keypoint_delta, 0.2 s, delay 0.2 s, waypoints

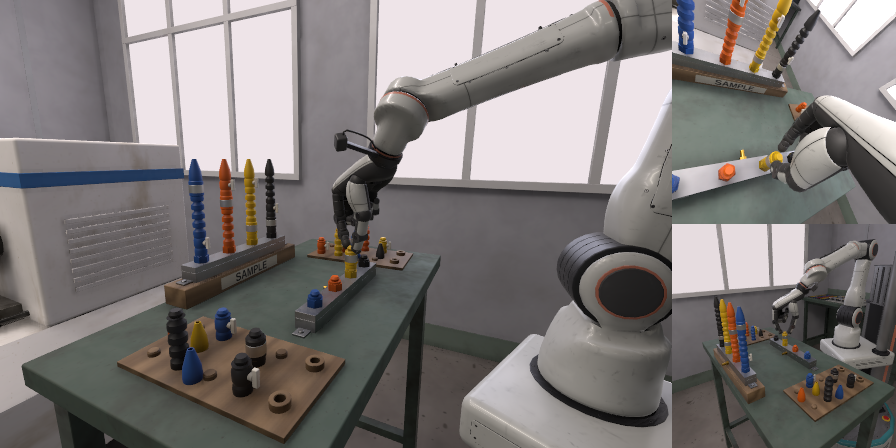R 34 178 684, 0 100 0, -45 0 89, 8, tips 22 44 176, 23 85 177, 9 62 101, -14 57 90, -31 56 81. Base. Camera 1108, 0 20 98, 100 -1 0

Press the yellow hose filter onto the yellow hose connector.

R500488499499501503503501495t499503500i499498500m500500505r500500504l501500504 B500500499
